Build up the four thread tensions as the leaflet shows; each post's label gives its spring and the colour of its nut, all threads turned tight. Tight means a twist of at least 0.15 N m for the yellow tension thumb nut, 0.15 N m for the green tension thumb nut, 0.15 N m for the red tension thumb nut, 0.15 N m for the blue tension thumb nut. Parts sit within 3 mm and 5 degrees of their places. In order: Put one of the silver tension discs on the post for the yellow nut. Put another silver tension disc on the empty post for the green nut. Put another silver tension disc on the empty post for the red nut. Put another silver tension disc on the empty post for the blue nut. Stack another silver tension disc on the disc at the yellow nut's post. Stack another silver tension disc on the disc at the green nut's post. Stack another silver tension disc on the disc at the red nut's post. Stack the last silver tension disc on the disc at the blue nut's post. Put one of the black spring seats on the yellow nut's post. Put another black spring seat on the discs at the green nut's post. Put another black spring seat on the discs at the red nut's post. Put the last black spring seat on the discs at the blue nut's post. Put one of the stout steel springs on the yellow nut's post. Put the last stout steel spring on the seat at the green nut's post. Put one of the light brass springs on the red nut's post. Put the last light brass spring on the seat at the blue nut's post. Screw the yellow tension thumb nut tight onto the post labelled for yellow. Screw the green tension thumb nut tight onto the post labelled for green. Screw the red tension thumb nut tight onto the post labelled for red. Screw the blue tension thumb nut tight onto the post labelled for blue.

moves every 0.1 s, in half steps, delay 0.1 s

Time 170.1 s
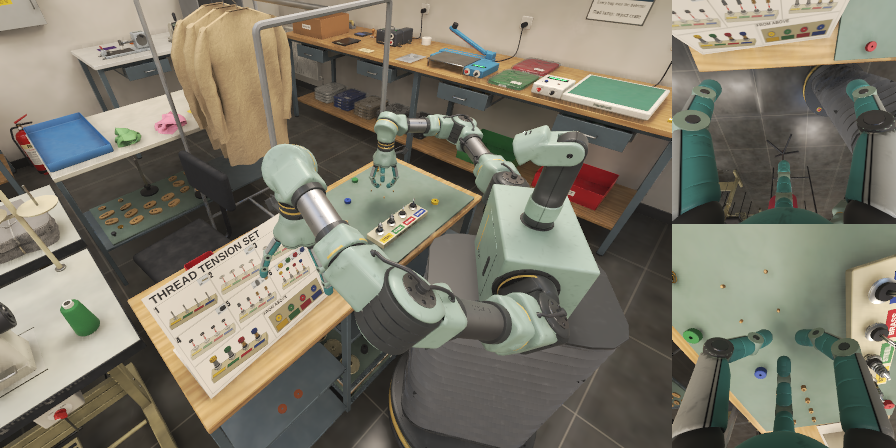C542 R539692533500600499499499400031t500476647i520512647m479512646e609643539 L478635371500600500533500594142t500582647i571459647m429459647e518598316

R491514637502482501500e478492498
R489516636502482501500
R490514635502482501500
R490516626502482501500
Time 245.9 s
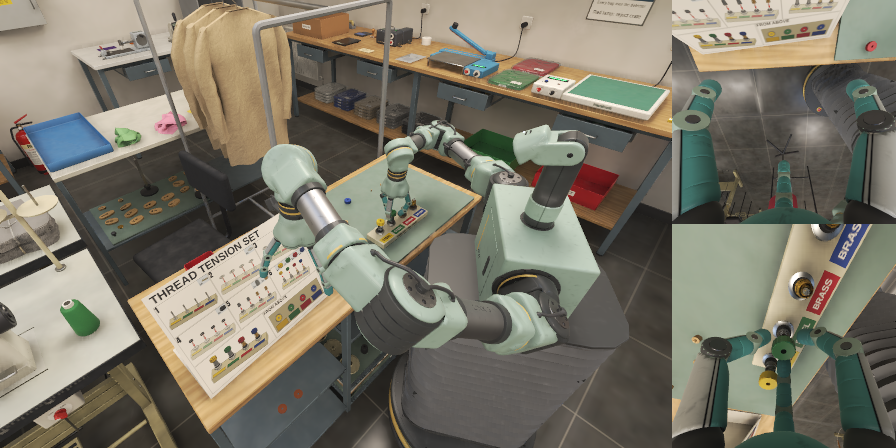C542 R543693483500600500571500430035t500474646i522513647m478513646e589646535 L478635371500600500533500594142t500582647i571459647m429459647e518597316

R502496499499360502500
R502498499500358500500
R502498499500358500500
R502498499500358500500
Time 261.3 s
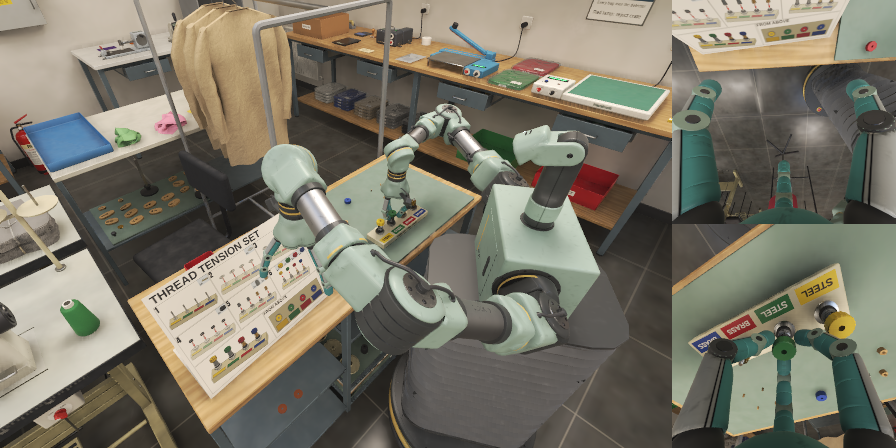C542 R543693483500600500403500525026t500480647i519511647m481511647e591632534 L478635371500600500533500594142t500582647i571459647m429459647e518597316

R501498498500636500500t500507497i491495496m509495496
R501498498500644500500t500511495i486493493m513492493
R502498499500646500500i487494494m512492494
R502496499500648500500t500509496
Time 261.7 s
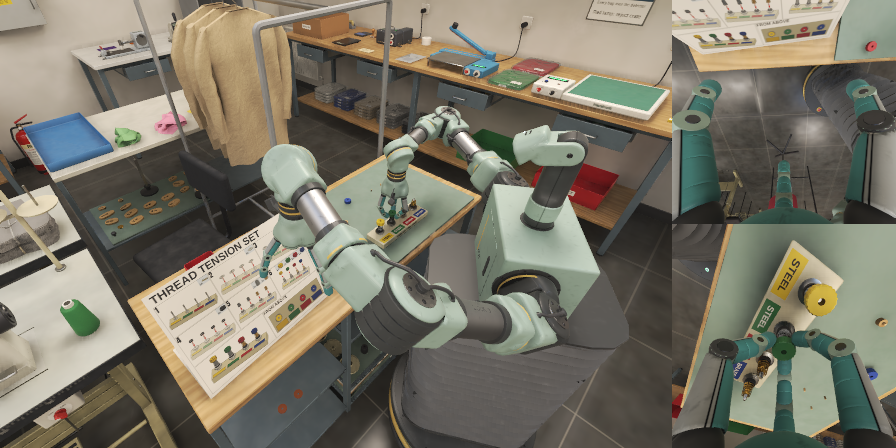C542 R543694483500600500444500583022t500482646i517509646m483510646e591635535 L478635371500600500533500594142t500582647i571459647m429459647e518597316

R502496499500648500500
R502496499500648500500
R502496499500648500500
R502496499500648500500e498512501
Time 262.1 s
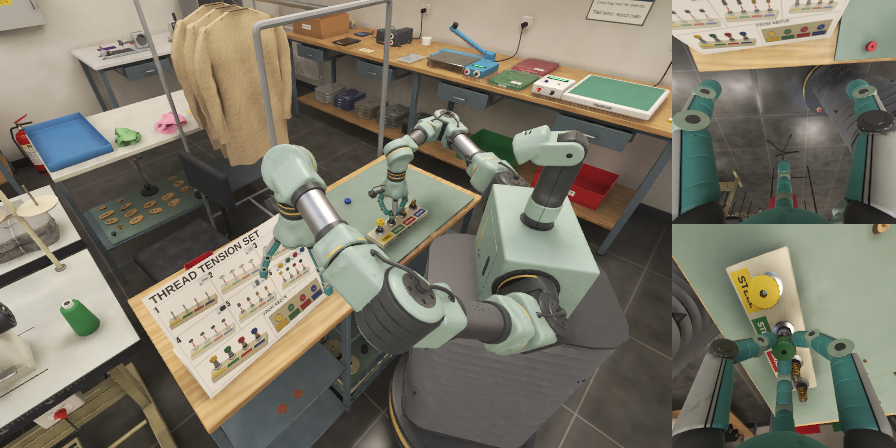C542 R543694483500600500523500597021t500482646i517508646m484510646e591638535 L478635371500600500533500594142t500582647i571459647m429459647e518597316

R502496499502648501500
R503496497502646501500
R503496497500646500500i487496494m511492494
R503496497500648500500
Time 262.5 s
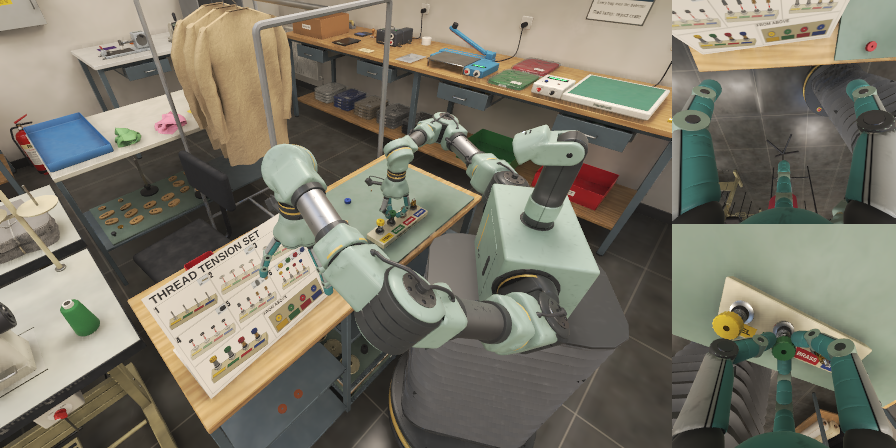C542 R543694484500600500587500549021t500482646i517508646m484510646e590640535 L478635371500600500533500594142t500582647i571459647m429459647e518597316

R503496497500648500500
R503496497500648500500
R501496496500646500500
R501496496500648500500
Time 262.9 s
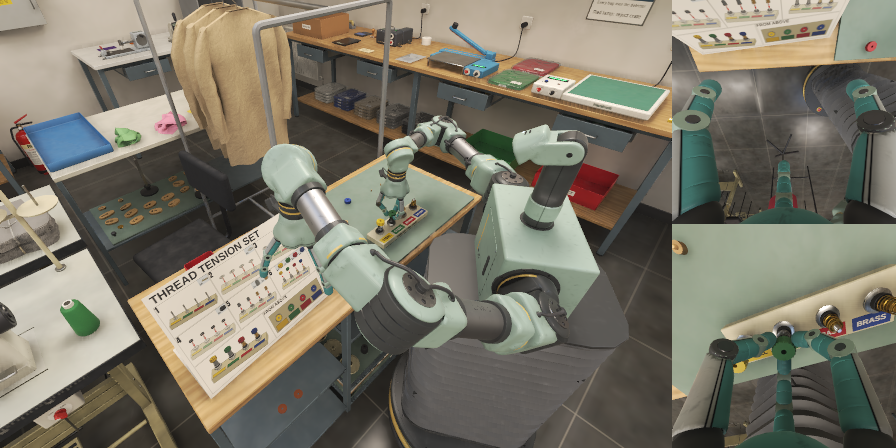C542 R543694484500600500595500469021t500482646i517509646m484510646e590644535 L478635371500600500533500594142t500582647i571459647m429459647e518597316

R501496496500648500500
R501496496500648500500
R501496496500648500500e490516497
R501496496500646500500
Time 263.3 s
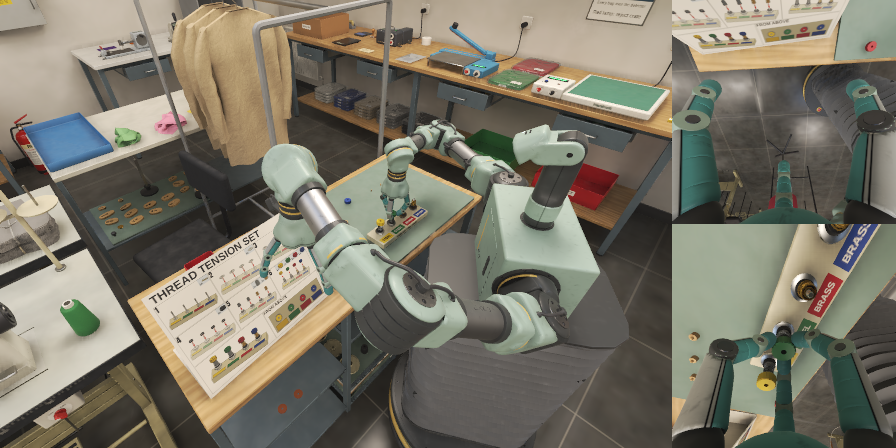C542 R543694484500600500542500409021t500482646i517509646m484510646e589647535 L478635371500600500533500594142t500582647i571459647m429459647e518597316

R501496498500646500500
R501496498500646500500
R501496498500648500500
R501496498500648500500
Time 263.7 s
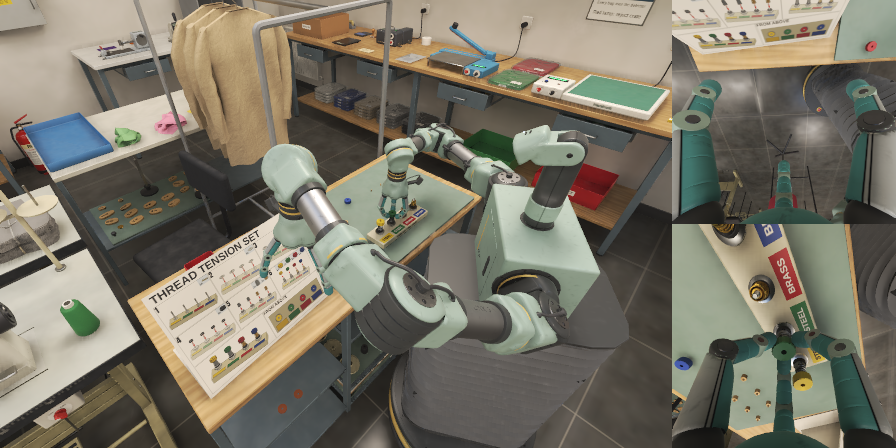C542 R544694483500600500463500407021t500482646i517509646m483510646e588651535 L478635371500600500533500594142t500582647i571459647m429459647e518597316

R501496498500648500500
R501496498500624500500
R501496498500580500500
hold
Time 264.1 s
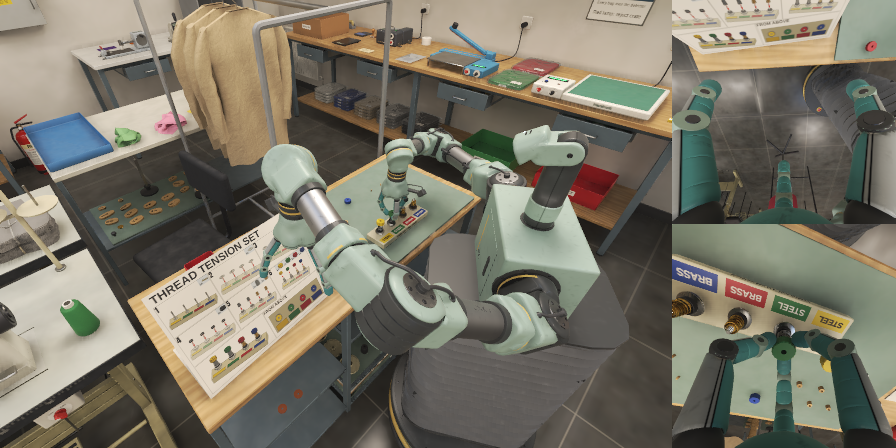C542 R543694483500600500409500459021t500482646i517509646m483510646e587655534 L478635371500600500533500594142t500582647i571459647m429459647e518597316

Ri487497494
hold
hold
R501496498500496500500t500507497i490497496m508494496
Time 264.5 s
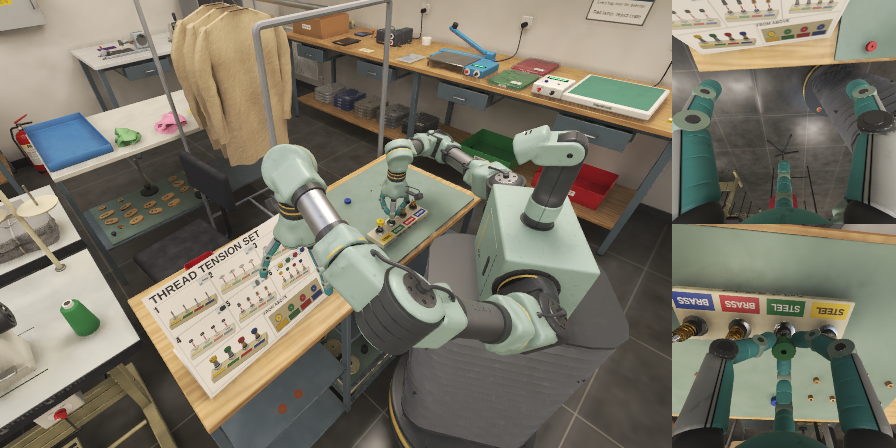C542 R543694483500600500405500468021t500482646i516509646m483510646e587655534 L478635371500600500533500594142t500582647i571459647m429459647e518597316

R501496498500486500500t500502499i497499499m503498499
R501496498500448500500t500499500i501500500m499500500
R500496500499406502500t500498500i502501500m499501500
R502498501499372502500t500497500i503502500m498502500
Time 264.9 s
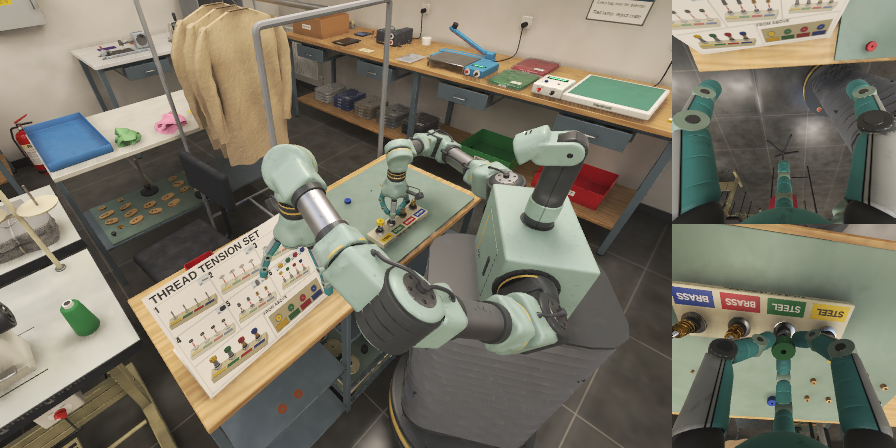C542 R543694483500600500411500455024t500480646i517509646m482509646e587654534 L478635371500600500533500594142t500582647i571459647m429459647e518597316

R502498501500358500500t500497500i503502500m497503500
R502498499502354501500m498502500
R503496497502354501500t500498500i502501500m498501500
R503496497500354500500t500498500i502501500m498501500
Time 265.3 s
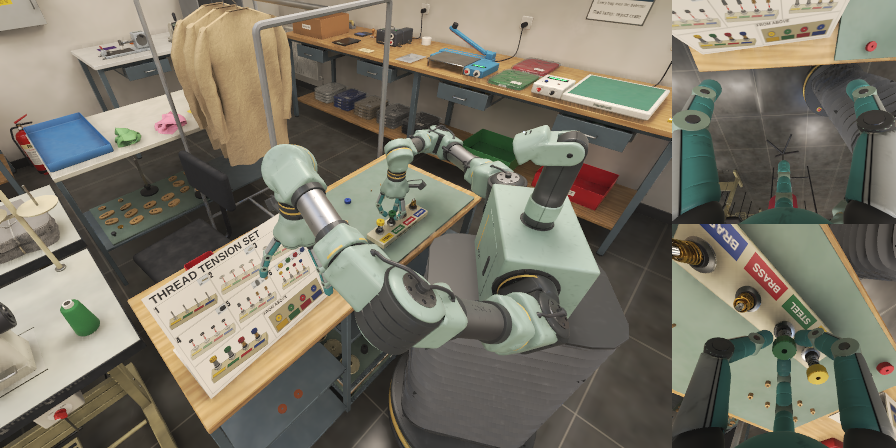C542 R543694484500600500468500405031t500477646i520511646m480512646e589649535 L478635371500600500533500594142t500582647i571459647m429459647e518597316

R503498497500352500500
R501498498500352500500
R502498499500352500500i501501501
R502496499500354500500
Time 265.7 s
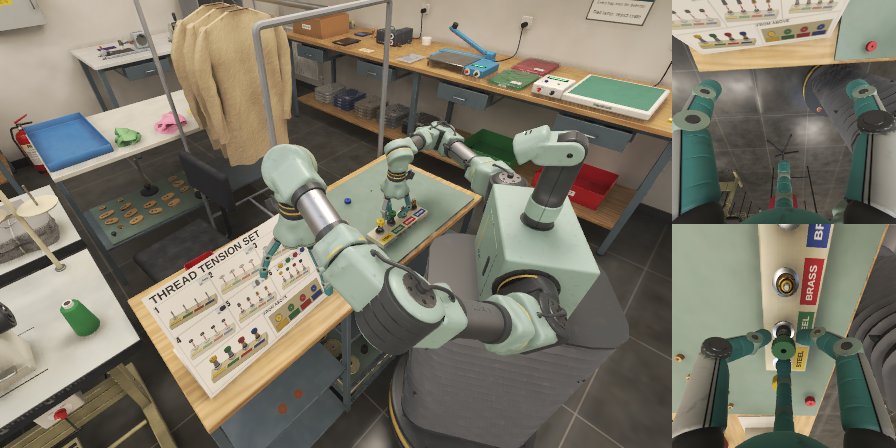C542 R543694483500600500548500412034t500475646i522512646m478513646e589646535 L478635371500600500533500594142t500582647i571459647m429459647e518597316

R502496499500354500500t500499500
R502498499500354500500
R501498498500352500500m500500501
R501498498500352500500
